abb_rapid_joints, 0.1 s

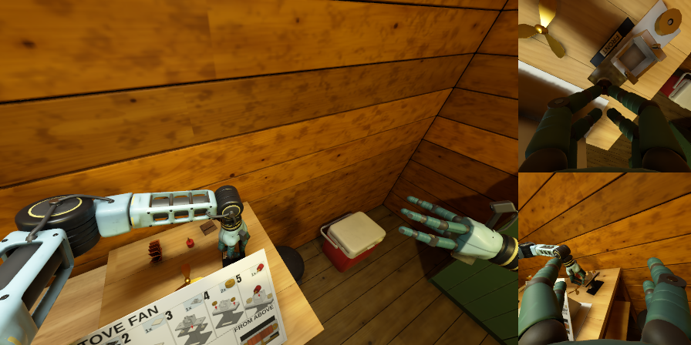R joints -15 35 38 112 -62 73 -131, 438 -328 370, 60 80 -7, 73 -58 -37, 112, tips 19 -66 131, 19 66 131, -19 66 131, -19 -66 131. L joints 78 34 -98 98 -102 77 34, 453 105 140, -1 0 -100, 85 -53 0, 7, tips 19 11 131, 19 -11 131, -19 -11 131, -19 11 131. Torso joints 851. Base. Camera 139 4 713, 78 5 -62, 7 -100 0
T_ROB_R: MoveAbsJ [-14.9,34.8,38.0,112.2,-61.8,73.3,-130.6], vmax, fine, tool0;
T_ROB_R: g_MoveTo 111.7;
T_ROB_R: Set_thumb [18.6,-65.8,131.2];
T_ROB_R: Set_index [18.6,65.7,131.2];
T_ROB_R: Set_middle [-18.6,65.7,131.2];
T_ROB_R: Set_ring [-18.6,-65.7,131.2];
T_ROB_L: MoveAbsJ [78.4,33.7,-98.5,97.8,-101.6,76.7,34.0], vmax, fine, tool0;
T_ROB_L: g_MoveTo 6.6;
T_ROB_L: Set_thumb [18.9,11.4,130.8];
T_ROB_L: Set_index [18.6,-11.3,130.9];
T_ROB_L: Set_middle [-18.6,-11.0,131.1];
T_ROB_L: Set_ring [-18.6,10.9,131.2];
Set_torso [851.0];
Set_base [0.0,0.0,0.0];

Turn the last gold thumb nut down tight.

T_ROB_L: MoveAbsJ [76.3,32.5,-97.1,95.2,-103.2,76.7,56.5], vmax, fine, tool0;
T_ROB_L: g_MoveTo 6.9;
T_ROB_L: Set_thumb [18.9,11.5,130.8];
T_ROB_L: Set_index [18.6,-12.0,131.5];
T_ROB_L: Set_middle [-18.6,-11.2,130.7];
T_ROB_L: Set_ring [-18.6,11.1,130.8];
Set_base [0.0,0.1,0.0];
